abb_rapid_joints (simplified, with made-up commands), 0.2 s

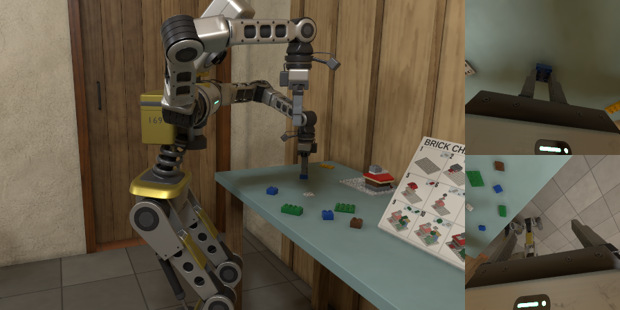R joints -13 129 31 103 -50 92 -151, 369 -321 344, 0 0 -100, 0 -100 0, 110. L joints 92 58 -109 105 -94 73 39, 423 276 47, 0 0 -100, 15 99 0, 25. Torso joints 349. Base. Camera 344 -1398 497, -12 97 -23, 99 13 1
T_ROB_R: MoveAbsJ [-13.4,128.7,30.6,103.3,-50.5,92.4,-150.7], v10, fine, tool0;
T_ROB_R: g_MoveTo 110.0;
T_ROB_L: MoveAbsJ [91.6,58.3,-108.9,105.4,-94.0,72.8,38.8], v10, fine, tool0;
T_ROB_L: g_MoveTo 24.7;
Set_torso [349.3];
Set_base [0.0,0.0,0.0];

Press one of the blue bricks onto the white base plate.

T_ROB_R: MoveAbsJ [-13.3,128.7,30.6,103.2,-50.4,92.5,-150.7], v10, fine, tool0;
T_ROB_L: MoveAbsJ [92.5,52.1,-107.7,95.1,-89.9,74.0,22.3], v300, fine, tool0;
T_ROB_L: g_MoveTo 0.0;
Set_base [-0.1,0.0,0.0];
